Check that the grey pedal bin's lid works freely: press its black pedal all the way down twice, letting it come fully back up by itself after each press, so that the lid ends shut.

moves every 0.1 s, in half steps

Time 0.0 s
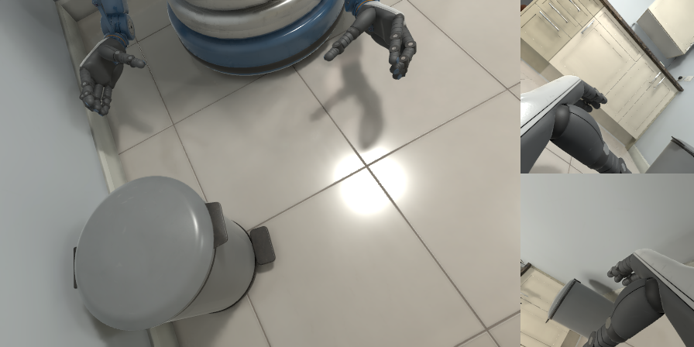C566 R375643381568490427427499432136t521485675i530648677m506649678r482650673l460647646e366579523 L533647379444498417421531553136t521515675i530352677m506351678r482350673l460353646e562569496

R500498500 L500498500
Lt510495502i500495498m500499500
Lt552463501i502479490m500487498r500495499l500499499
Lt582419481i505460476m500467494r498483494l496494496
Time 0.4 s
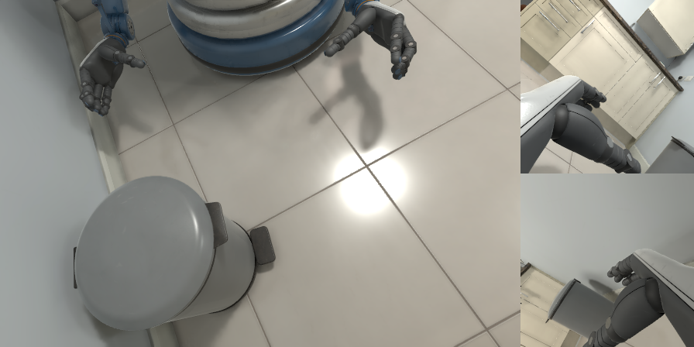C566 R375643381568490427427499432136t521485675i530648677m506649678r482650673l460647646e366579523 L533647379444499417421531553132t555497678i531342673m506343677r482347672l461354646e562569496

Lt571384452i507452465m500451483r495459479l491486490
Lt515377433i506465472m501449471r494454471l485474478
Lt475412447i503483484m501473481r496472481l487476479
Lt472459476i502492492m501485487r498486488l492486486
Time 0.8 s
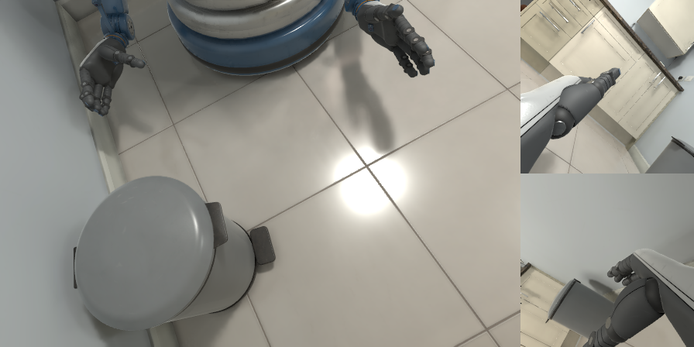C566 R375643381568490427427499432136t521485675i530648677m506649678r482650673l460647646e366579523 L533647379444499417421531553048t598367612i537305648m506290652r476302646l448334631e562569496

Lt487491497i499497497m500495495r499493493l496495494
Lt498512510i491529521m499530520r499510508l499502501
Lt490531517i486580538m499607523r503569529l502533518
Lt475549515i489614529m502644475r508630502l515589510
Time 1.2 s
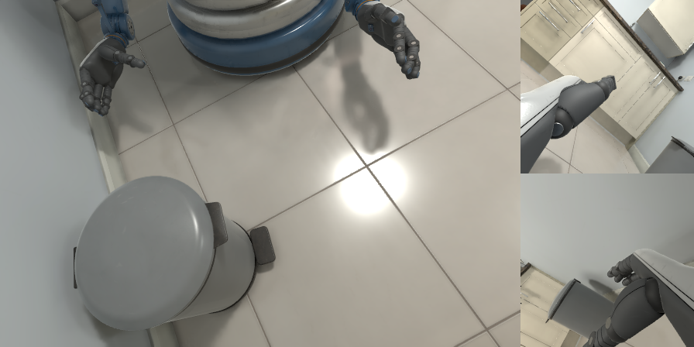C566 R375643381568490427427499432136t521485675i530648677m506649678r482650673l460647646e366579523 L533647379444499417421531553000t577376623i525359679m505360678r477341667l447350642e562569496

Lt457561500i496587508m503609438r510625445l522607468
Lt460552493m504546441r507573429l517574439
Lt474530491m501508476l511525448
Lt489512494i500504499m500501496l504502479
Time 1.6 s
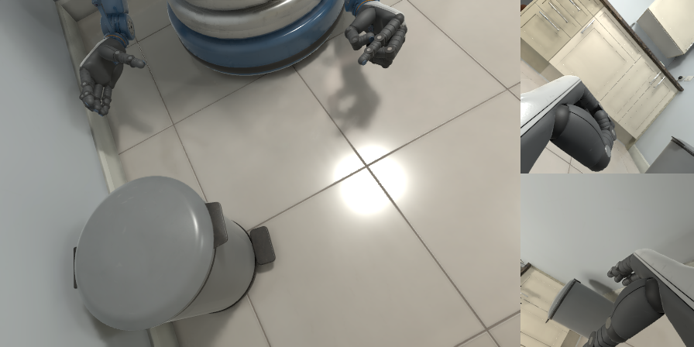C566 R375643381568490427427499432136t521485675i530648677m506649678r482650673l460647646e366579523 L533647379444499417421531553000t536433620i523424679m509438613r486444602l467445591e562569496

Lt495503495i500504499m500500493r500500493l501500494
R501504502 L500504500t498503497i500504499m500501497r500499494
R500518500e501518497 L500518500t497502498i501504499m500501497e499520498
R500534500e500536500 L500534500i501505499m500500498e500536500
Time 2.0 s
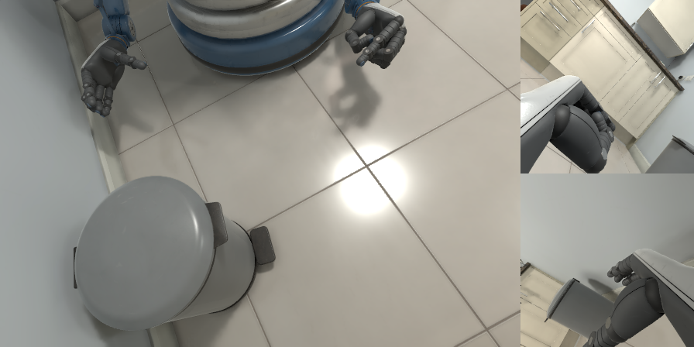C566 R375645381568491427427499432136t521485675i530648677m506649678r482650673l460647646e366580522 L533648379444499417421531553000t531437614i524428678m509439608r486443594l468445585e561570496

R500540500e499548503 L500542500e501546504
R500532500e499540504 L500534500e503538503
R500520500e499524503 L501520502e503524501
hold
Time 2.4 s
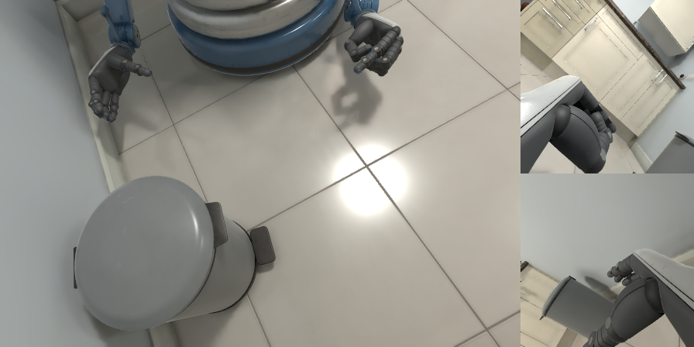C566 R375652381568490427427499432136t521485675i530648677m506649678r482650673l460647646e366588523 L533656379444498417421531553000t530437614i525432677m509438606r486443594l468445585e562578496

hold
hold
hold
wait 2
L499498498e518496485
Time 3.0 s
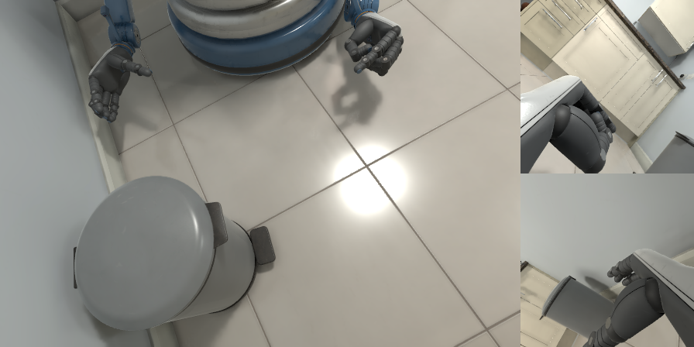C566 R375652381568490427427499432136t521485675i530648677m506649678r482650673l460647646e366588523 L533656379444499417421531553000t530437614i525432677m509438606r486443594l468445585e562578496

Le535494473
Le545492464
Le542492462
Le539492459
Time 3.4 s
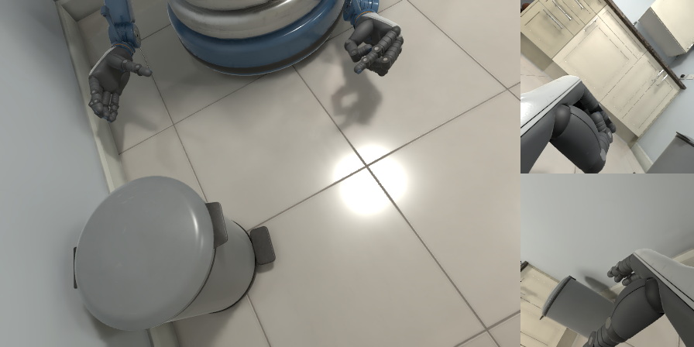C566 R375652381568490427427499432136t521485675i530648677m506649678r482650673l460647646e366588523 L533656379444499417421531553000t530437614i525432677m509438606r486443594l468445585e569577490

L498498501e536492458
Le536492456
L499496498e533494455
Le531494454
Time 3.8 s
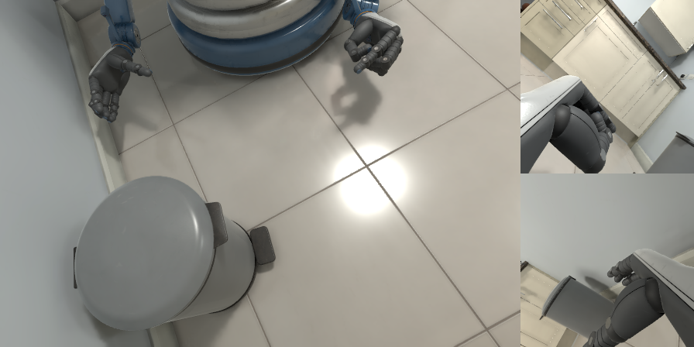C566 R375652381568490427427499432136t521485675i530648677m506649678r482650673l460647646e366588523 L533656379444499417421530553000t530437614i525432677m509438606r486443594l468445585e576575482

L497496491e524494460
L490496478503502497500
L480490454509504495500
L469486428514506491500
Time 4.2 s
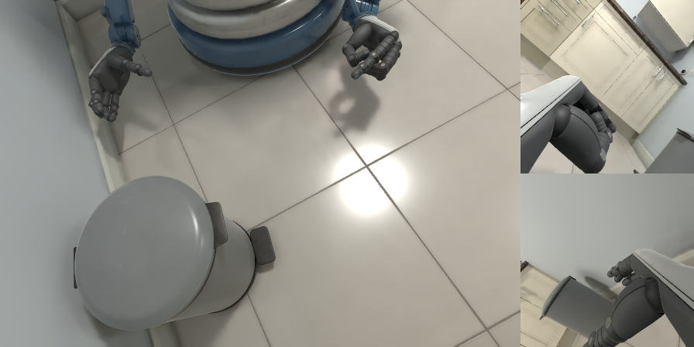C566 R375652381568490427427499432136t521485675i530648677m506649678r482650673l460647646e366588523 L531655373443503418422530555000t530437614i525432677m509438606r486443594l468445585e580574476

L461482405519508487500
L454484397521508487500e527486463
L453482395523508486500e524490460
L451484394523508486500e515494459
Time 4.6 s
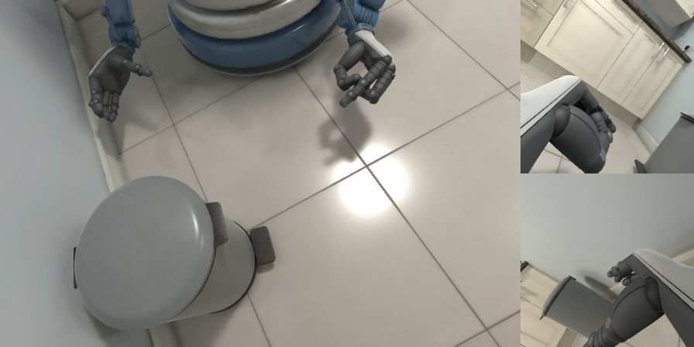C566 R375652381568490427427499432136t521485675i530648677m506649678r482650673l460647646e366588523 L521654352440519422428528563000t530437614i525432677m509438606r486443594l468445585e585572469

L451484394523508486500e507498459
L449488395525508485500e498504458
L449490395525506485500e488510460
L449492395524506483500
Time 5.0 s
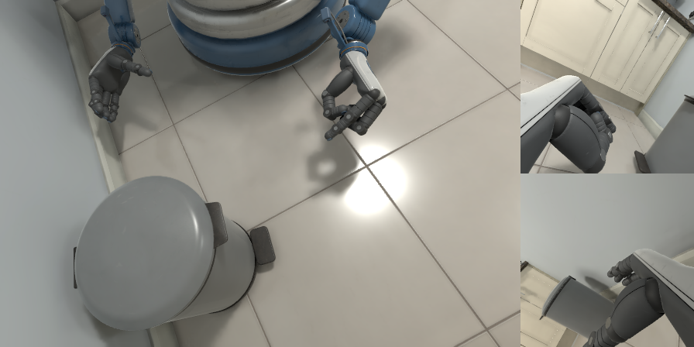C566 R375652381568491427427499432136t521485675i530648677m506649678r482650673l460647646e366588523 L511653332439536430433524570000t530437614i525432677m509438606r486443594l468445585e584573460

L447494395522508484500
L445498394523508486500e463524447
L443500395523508486500e460522433
L440504398525506485500e461516418
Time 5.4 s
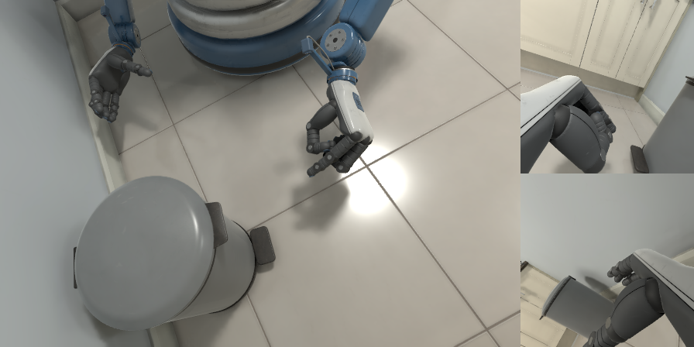C566 R375652381568491427427499432136t521485675i530648677m506649678r482650673l460647646e366588523 L500654311439552440440520577000t530437614i525432677m509438606r486443594l468445585e577578449

L438510401525506485500e461508399
L435518404525508485500e464498381
L435526408522508484500e458490373
L434536413522508484500e449486371
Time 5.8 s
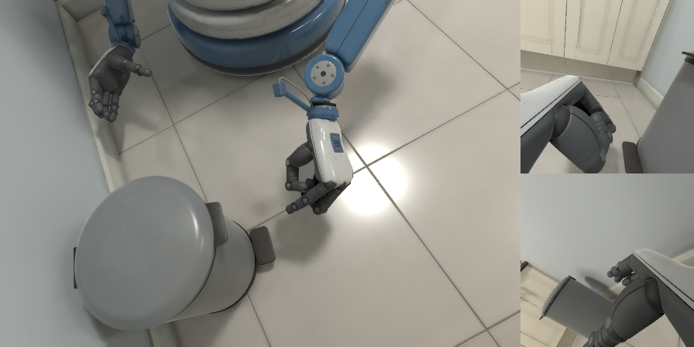C566 R375652381568491427427499432136t521485675i530648677m506649678r482650673l460647646e366588523 L487660293442565451445513583000t530437614i525432677m509438606r486443594l468445585e569578428

L435544427522506484500
L443548444521506487500
L457542466517504488500
L471532483512502492500
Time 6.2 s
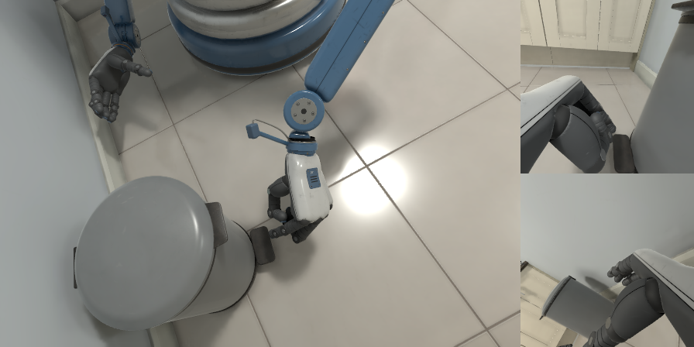C566 R375652381568490427427499432136t521485675i530648677m506649678r482650673l460647646e366587523 L478670283445574461449507586000t530437614i525432677m509438606r486443594l468445585e557577409

L485516494506500494500
hold
L498498501
hold
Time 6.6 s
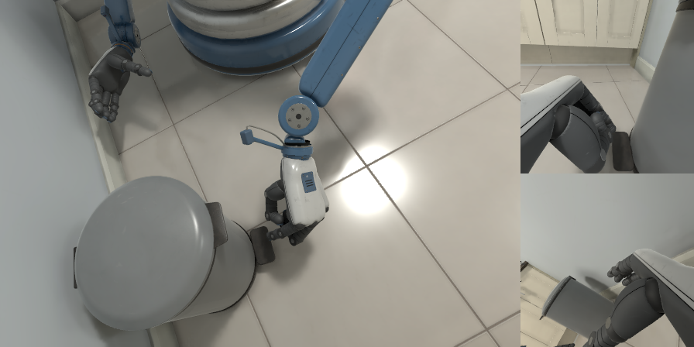C566 R375652381568490427427499432136t521485675i530648677m506649678r482650673l460647646e366587523 L476672282447576463449506586000t530437614i525432677m509438606r486443594l468445585e554576406

hold
hold
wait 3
L492508501
L484522501
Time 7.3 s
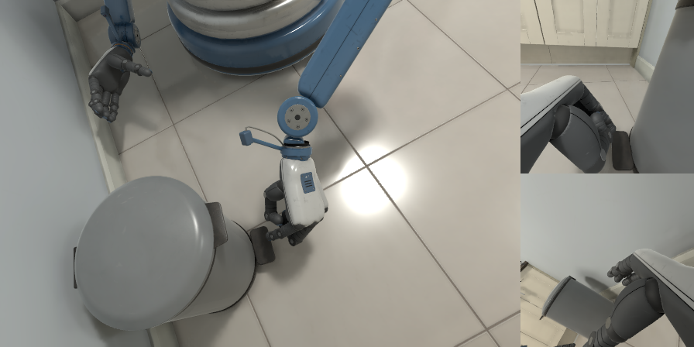C566 R375652381568490427427499432136t521485675i530648677m506649678r482650673l460647646e366587523 L475674282447577464449506586000t530437614i525432677m509438606r486443594l468445585e554576406

L471538502
L468548498500500500500
L468552498
L477552500
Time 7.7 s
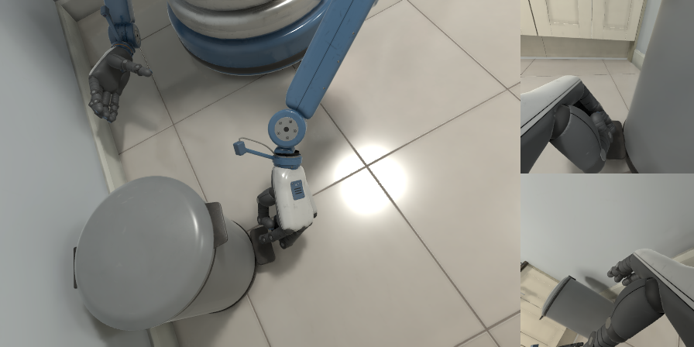C566 R375652381568491427427499432136t521485675i530648677m506649678r482650673l460647646e366587523 L469684282446576464450505586000t530437614i525432677m509438606r486443594l468445585e542580406

L485544501
L492538503
L498530501
L501528502
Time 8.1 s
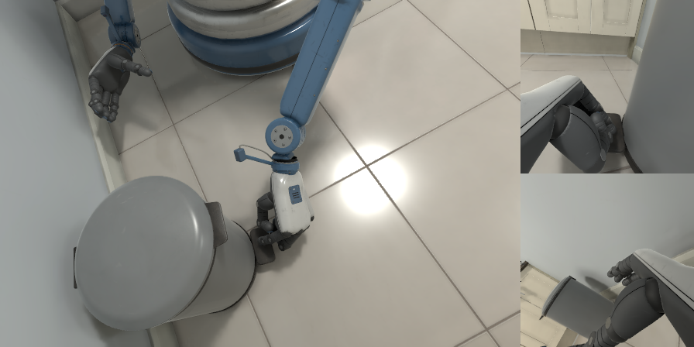C566 R375652381568490427427499432136t521485675i530648677m506649678r482650673l460647646e366587523 L468690281446576463449506586000t530437614i525435676m509438606r486443594l468445585e532581405

L500536506i500501500
L499546509
L498550511
L498548513i498493503
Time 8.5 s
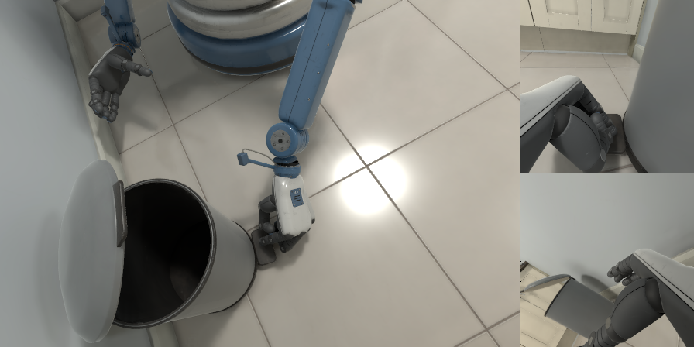C566 R375652381568490427427499432136t521485675i530648677m506649678r482650673l460647646e366587523 L468695281446575463449506586000t529438614i526438675m509438606r486443594l468445585e526581404

L498542513i498492502
L500536513i498492502
Li498493502
L500526513i497489504
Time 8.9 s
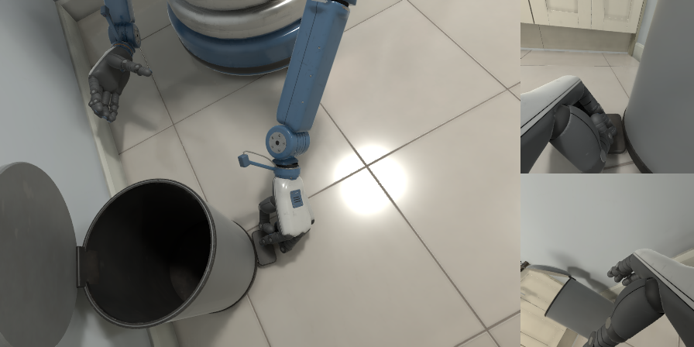C566 R375652381568490427427499432136t521485675i530648677m506649678r482650673l460647646e366587523 L468697281446575462449507586000t529439614i525438675m509438606r486443594l468445585e521581402

Li497488504
Li498490503
Li497486505
L498522518i497485505
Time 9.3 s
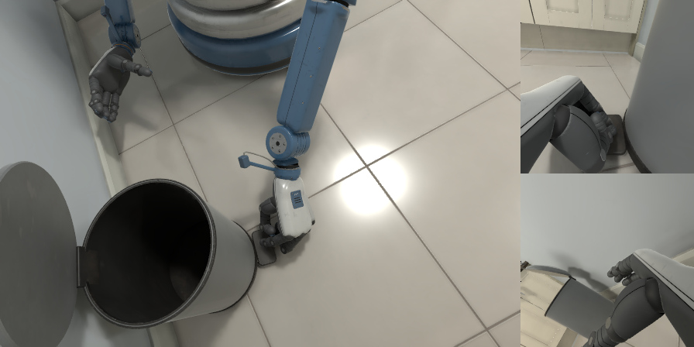C566 R375652381568490427427499432136t521485675i530648677m506649678r482650673l460647646e366587523 L468697280446575462449507586000t530437614i526438674m509438606r486443594l468445585e521581402

L498512518i496484505
L499500515i496484505
L501486510
L503472503i497488503
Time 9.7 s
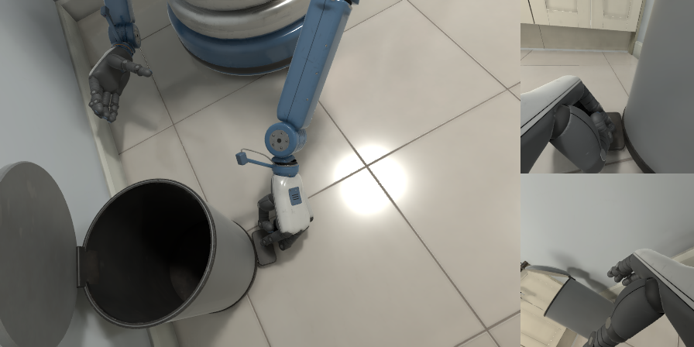C566 R375653381568490427427499432136t521485675i530648677m506649678r482650673l460647646e366588523 L467696283447576464449506586000t530437614i524429678m509438606r486443594l468445585e525582405

R501496502 L501458497
L499456496i498496501
L501464497i499497501
L498474501i499500500
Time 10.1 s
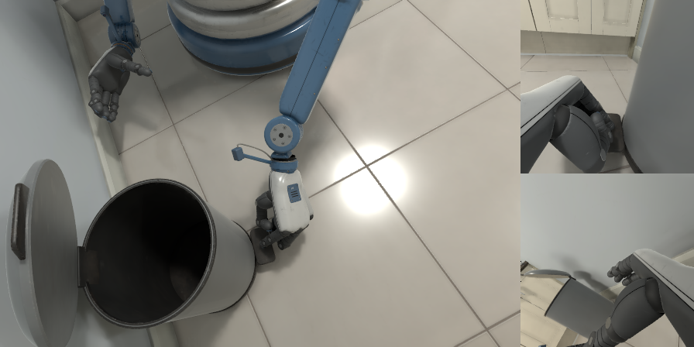C566 R375652381568490427427499432136t521485675i530648677m506649678r482650673l460647646e365587523 L467689282447577463449506586000t530437614i523423679m509438606r486443594l468445585e533582407

L500482500i501507498
L498488501i501508498
Li501506498
hold
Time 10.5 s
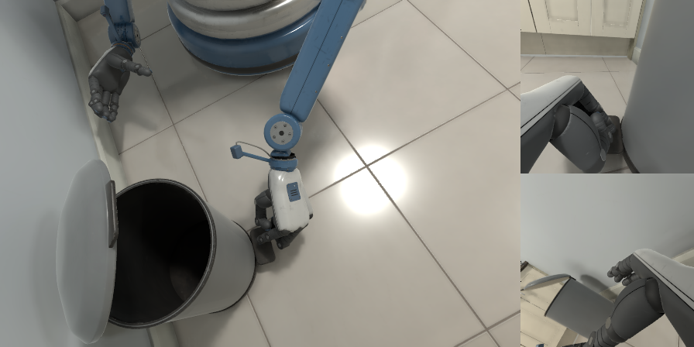C566 R375652381568490427427499432136t521485675i530648677m506649678r482650673l460647646e365587523 L467686282447577464449506586000t530437614i524432677m509438606r486443594l468445585e535582407

hold
hold
hold
hold
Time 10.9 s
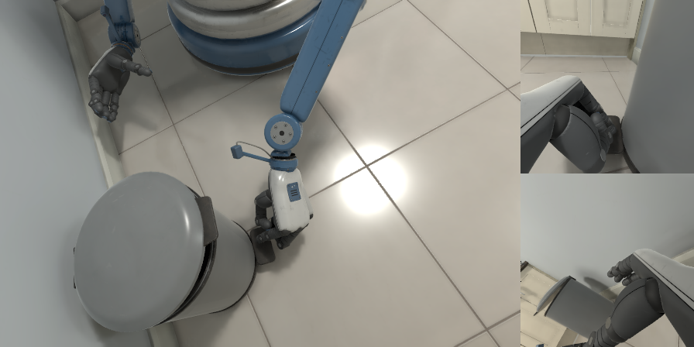C566 R375652381568490427427499432136t521485675i530648677m506649678r482650673l460647646e365587523 L467687282447577464449506586000t530438614i525434676m509438606r486443594l468445585e535582407

Li500498501
hold
hold
hold
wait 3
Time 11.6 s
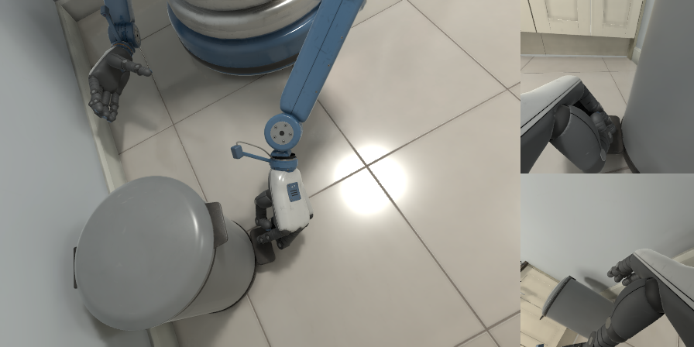C566 R375652381568490427427499432136t521485675i530648677m506649678r482650673l460647646e365587523 L467687282447577464449506586000t530437614i525432677m509438606r486443594l468445585e535582407

L502504499
L503512501
L501520502
L499524503
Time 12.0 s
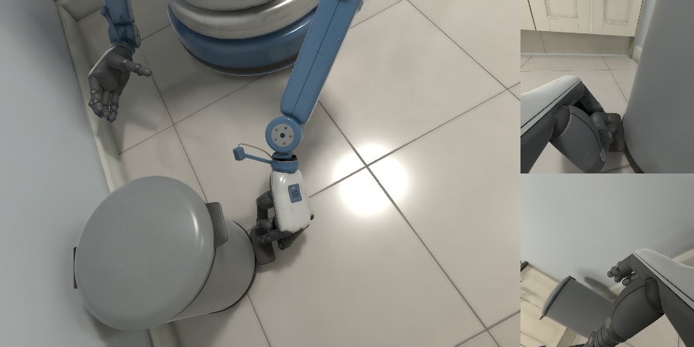C566 R375652381568490427427499432136t521485675i530648677m506649678r482650673l460647646e365587523 L467689282447576464449506586000t530437614i525433677m509438606r486443594l468445585e533582407

L501528502
L502536506i499498501
R502500499 L499544509
L498548511i498494502
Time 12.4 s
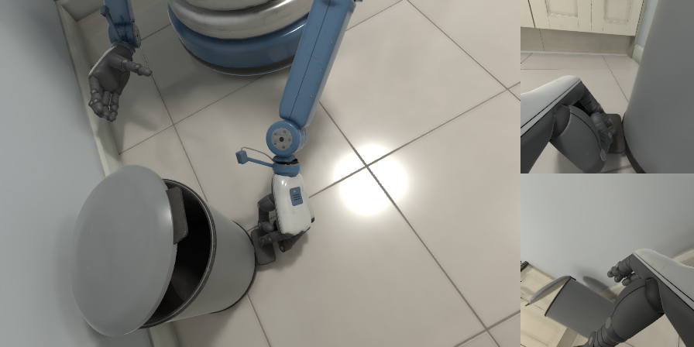C566 R375652381568490427427499432136t521485675i530648677m506649678r482650673l460647646e366587523 L468693281446576463449506586000t529438614i525437675m509438606r486443594l468445585e527582406

L500544513
L500538513
Li498493502
Li498493502
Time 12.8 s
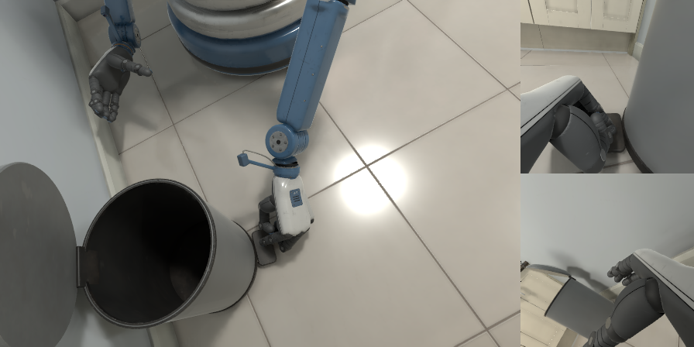C566 R375652381568490427427499432136t521485675i530648677m506649678r482650673l460647646e366587523 L467697281446576463449506586000t530438614i525435676m509438606r486443594l468445585e522582404

R500498500 L501516510
hold
Li498491503
R500498500
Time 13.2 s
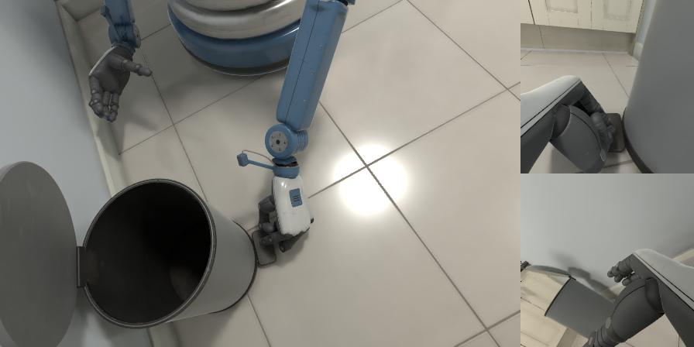C566 R375652381568490427427499432136t521485675i530648677m506649678r482650673l460647646e366587523 L467696281446576463449506586000t530437614i525435676m509438606r486443594l468445585e522582404

L501510510i498490503
L501502510
L502490506i498492502
L503474503
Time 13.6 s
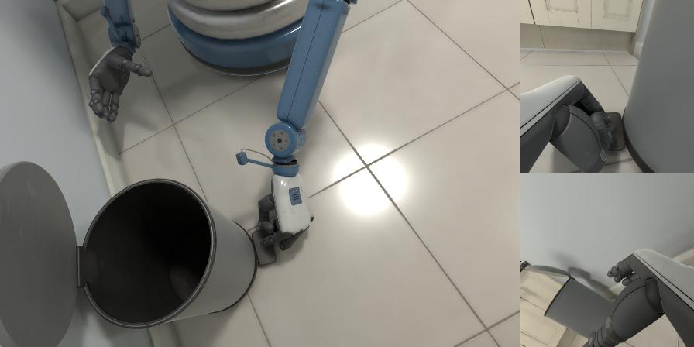C566 R375652381568490427427499432136t521485675i530648677m506649678r482650673l460647646e365588523 L468696283447576463449506586000t530437614i524428678m509438606r486443594l468445585e524583406

L501458497i499495501
L499446496
L502442499i499498501
L508434506i500502500
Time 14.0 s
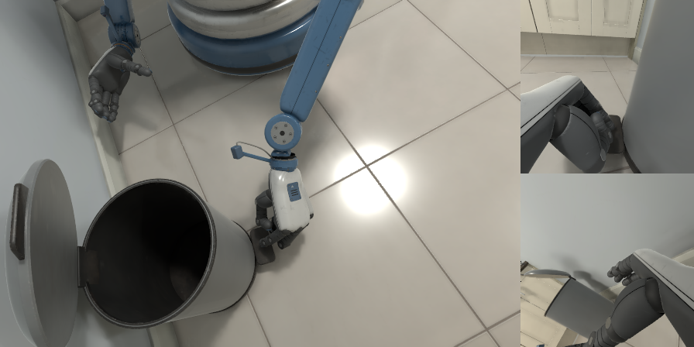C566 R375652381568490427427499432136t521485675i530648677m506649678r482650673l460647646e365587523 L468685283448577463449506586000t530437614i523423679m509438606r486443594l468445585e534583409

L520426516i501505499
L532422531i500503499
L547424543i501506498
L554426553
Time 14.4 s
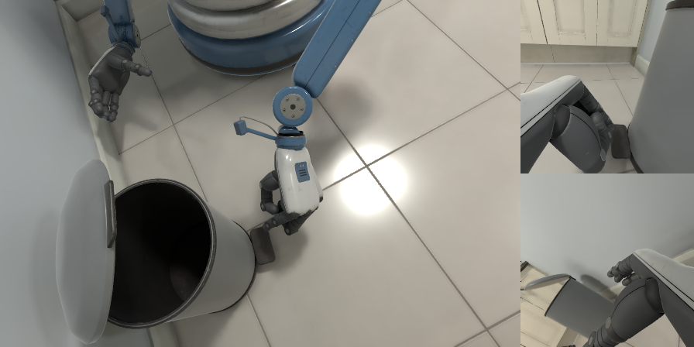C566 R375652381568490427427499432136t521485675i530648677m506649678r482650673l460647646e365587523 L475670289448577463449506586000t530437614i525433677m509438606r486443594l468445585e553580413

L559432556e602474545
L559440556e593474544
L550454548
L541466539
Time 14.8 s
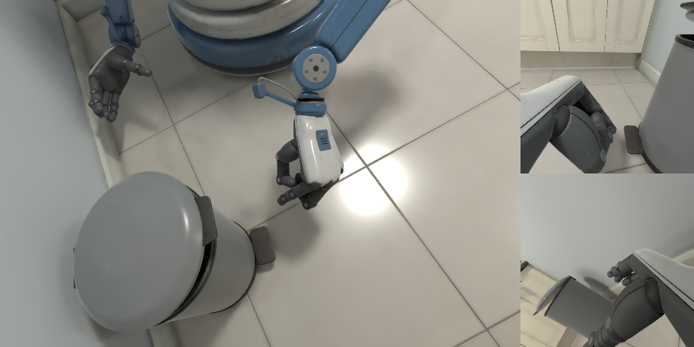C566 R375652381568490427427499432136t521485675i530648677m506649678r482650673l460647646e365588523 L485660300447577464449506586000t530438614i525435676m509438606r486443594l468445585e572575422

L526478525
L512488511
L505496502
hold
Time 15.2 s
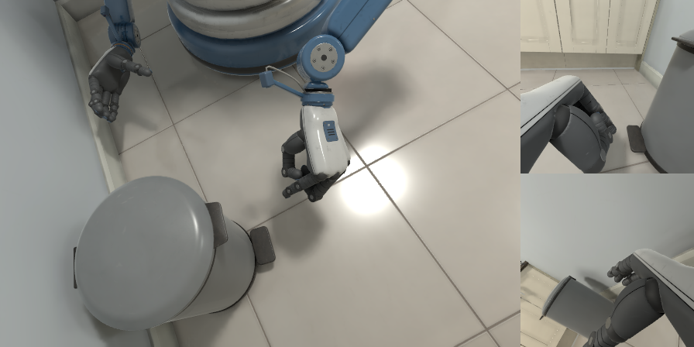C566 R375652381568491427427499432136t521485675i530648677m506649678r482650673l460647646e365588523 L488658303447577464449505586000t530438614i525435676m509438606r486443594l468445585e577572424

hold
hold
Lt500498507i499488503m500500505r500500501
Lt498511541i498460507m499497527r500503518l501503507
Lt493544561i500437505m497468558r498486554l501500537
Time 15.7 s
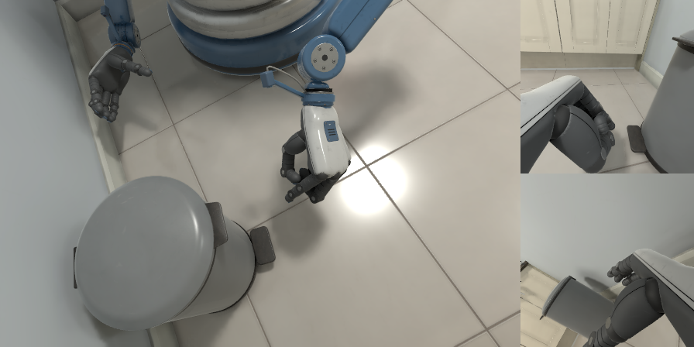C566 R375652381568491427427499432136t521485675i530648677m506649678r482650673l460647646e365588523 L488658303447577464449505586000t529437626i524424679m508439614r486444598l469446586e577572424

Lt491569551i501433499m497424563r495435576l496465565
Lt495566522i505451495m498428542r496410557l490423557
Lt499536502i503474495m500452513r498423522l489415525
Lt501514498i504486496m501479500r501470500l497447498
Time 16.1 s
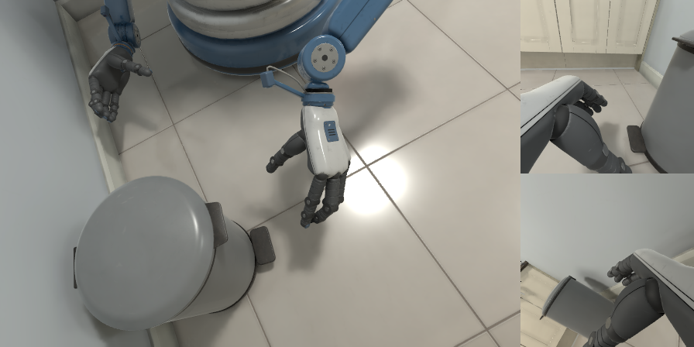C566 R375652381568491427427499432136t521485675i530648677m506649678r482650673l460647646e365588523 L488658302447577464449505586131t522511676i527355678m505362678r482357674l459368653e577572424

Lt500506498m500487499r501488498l501480493
Li502497499l502490495
Ll500492496
Lt500501500l499492496
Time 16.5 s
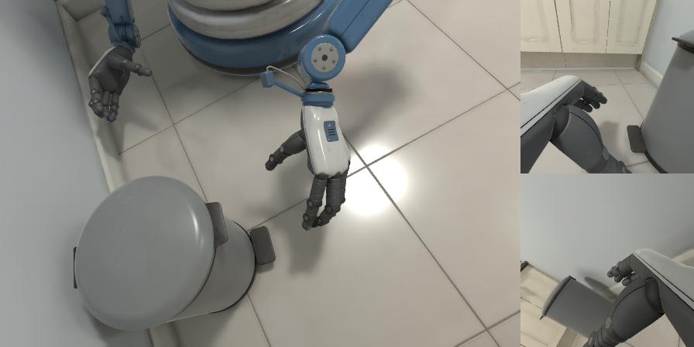C566 R375652381568491427427499432136t521485675i530648677m506649678r482650673l460647646e365588523 L488658303447577464449505586136t521516675i530351677m505351677r482350673l461357648e577572424

hold
hold
hold
hold
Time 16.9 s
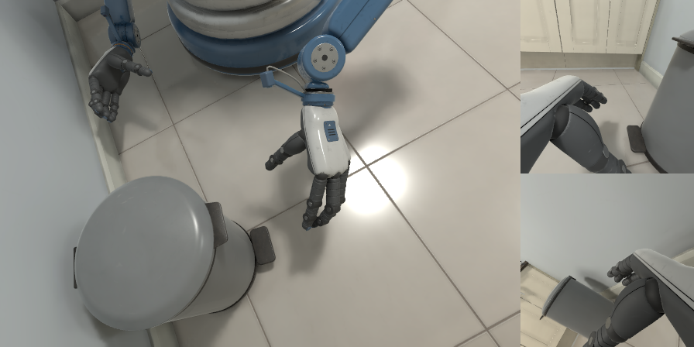C566 R375652381568491427427499432136t521485675i530648677m506649678r482650673l460647646e365588523 L488658303447577464449505586136t522516675i530351677m505351677r482350673l460353646e577572424

hold
hold
hold
hold
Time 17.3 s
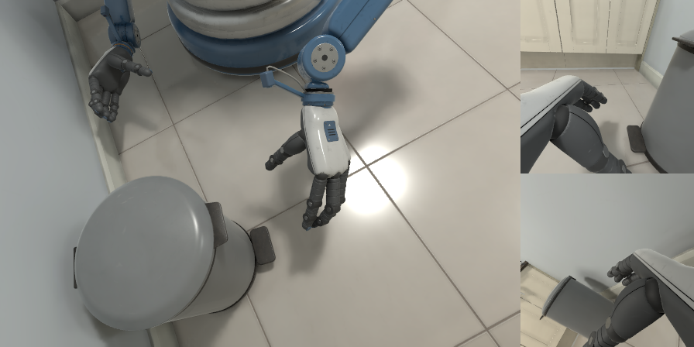C566 R375652381568491427427499432136t521485675i530648677m506649678r482650673l460647646e365588523 L488658303447577464449505586136t522516675i530351677m505351677r482350673l460353646e577572424

done
